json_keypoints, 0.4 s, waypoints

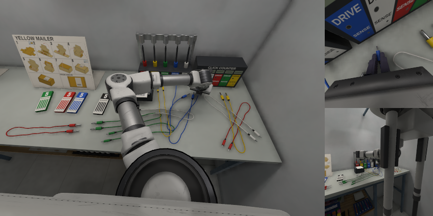R 792 -193 16, 48 -17 -86, -31 -95 1, 10. Base. Head 4 54. Camera 243 4 580, 59 4 -81, 6 -100 0
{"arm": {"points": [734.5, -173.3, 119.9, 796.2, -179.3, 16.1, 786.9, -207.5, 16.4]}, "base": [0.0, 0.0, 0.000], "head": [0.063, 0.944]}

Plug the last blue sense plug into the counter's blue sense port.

{"arm": {"points": [703.8, -164.7, 159.1, 764.4, -174.6, 55.5, 758.4, -193.6, 55.8]}, "base": [0.1, 0.0, 0.000], "head": [0.060, 0.942]}
